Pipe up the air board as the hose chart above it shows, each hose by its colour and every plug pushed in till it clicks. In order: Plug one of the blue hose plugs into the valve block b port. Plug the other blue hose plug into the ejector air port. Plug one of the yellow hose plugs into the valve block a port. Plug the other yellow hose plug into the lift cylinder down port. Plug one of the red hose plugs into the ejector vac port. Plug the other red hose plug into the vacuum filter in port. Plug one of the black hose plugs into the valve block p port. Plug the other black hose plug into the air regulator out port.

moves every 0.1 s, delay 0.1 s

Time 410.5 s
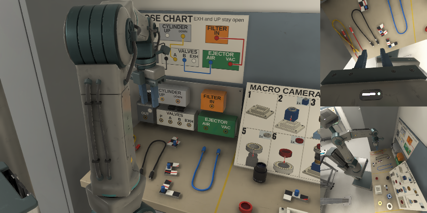C526 R497599451507599509578500437029e481522360

R540532519507491494500
R541532519508492494500
R541532518508492495500
R540532518508491495500
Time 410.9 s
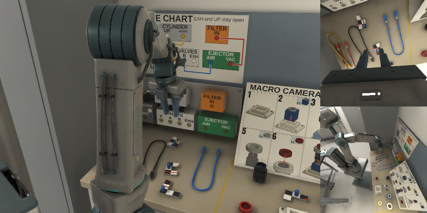C526 R514613460512597521585500448029e489524367

R540532519508491495500
R541531519508491495500
R540532518508492495500
R538533517508492496500
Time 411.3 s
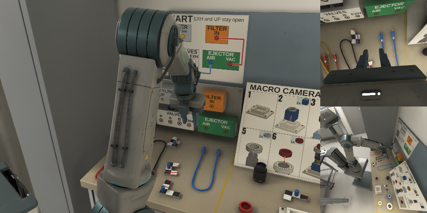C526 R531627468515593533592500460029e500527376

R531532514507493497500
R523530510506495498500
R512525506
R505518502
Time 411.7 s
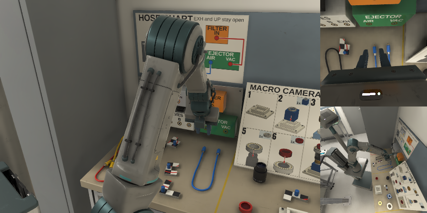C526 R541640473514590541594500467029e511533383

R501509501
R500503500
hold
hold
R500510500
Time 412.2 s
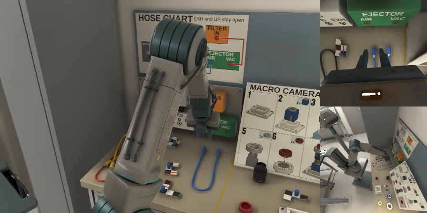C526 R541643473514590542594500467029e512534385

R499520500500500499500
R499525500
R499524499
R500521499
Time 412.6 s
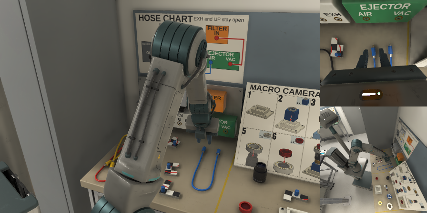C526 R541651473515590542594500467029e513536390

R500517500
R499512500
R499509500
hold
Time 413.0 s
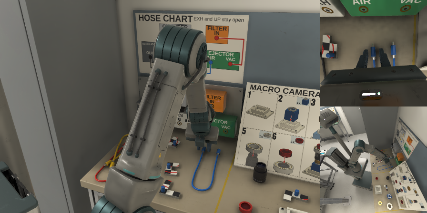C526 R540658473515590542594500467029e513539394

R501501500
R501500500500500500471
R500500500
hold
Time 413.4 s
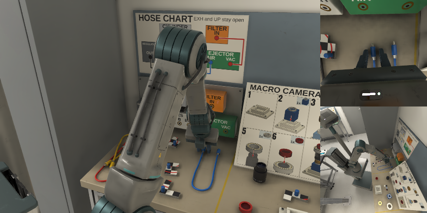C526 R541659473515590542594500467013e513539395

hold
hold
hold
R500489500
R500477500
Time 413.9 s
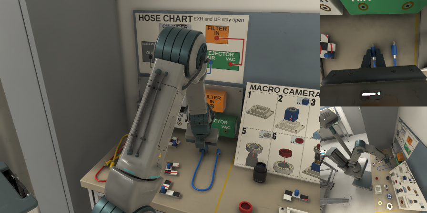C526 R540657473515590542594500467013e513538393

R500464500
R497457501
R490455506
R482462512500501500500
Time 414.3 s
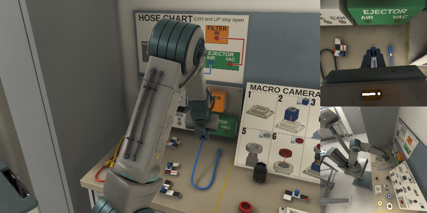C526 R539640474515590542594499467013e509532384

R472485519500503500500
R465506524500503500500
R463517527501503500500
R464518526501503500500e486509528
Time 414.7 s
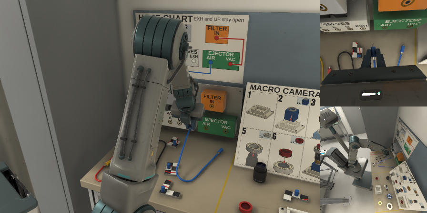C526 R525639483517590541593500463013e501533390

R469517526501503500500
R477516525500503500500
R488513522
R499508516
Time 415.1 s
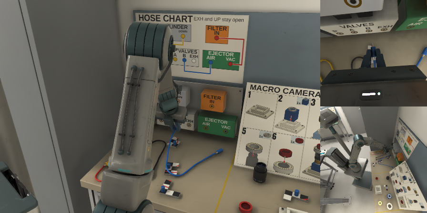C526 R514646494518589541592500460013e496538401

R503503508
R502501503
hold
hold
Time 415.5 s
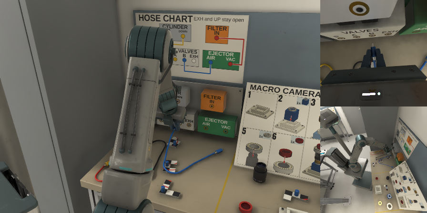C526 R515647496518589541592500460013e496539404

hold
R501499501
R502499504
R503500505501500500500
R503500505
